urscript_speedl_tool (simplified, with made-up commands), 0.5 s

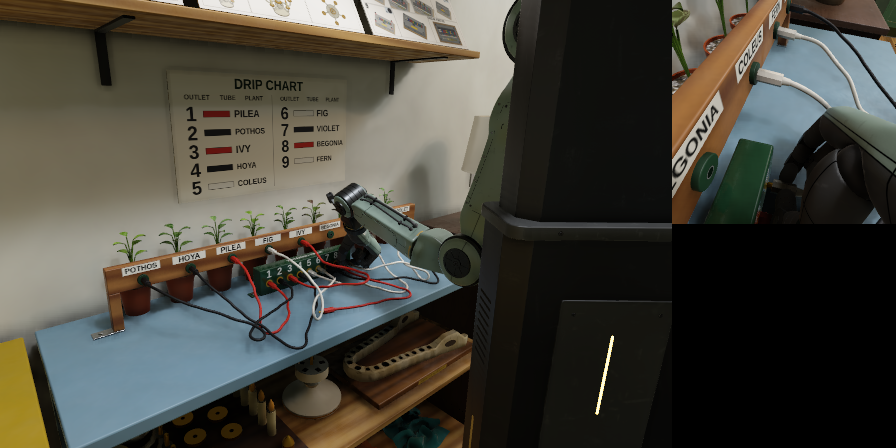R 42 461 1152, -40 89 22, 82 25 51, 0, tips 19 42 129, 25 67 132, 8 54 75, -13 52 67. Base. Camera 1263, 0 28 96, 100 -1 0

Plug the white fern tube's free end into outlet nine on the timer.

speedl(in_tool([0.012, -0.008, 0.003, 0.00, 0.00, 0.00]), a=5)
rq_move(255)
set_thumb([0.000, 0.000, 0.000])
set_index([0.000, 0.000, 0.000])
set_middle([0.000, 0.000, 0.000])
set_ring([0.000, 0.000, 0.000])
set_base([0.000, 0.000, 0.000])
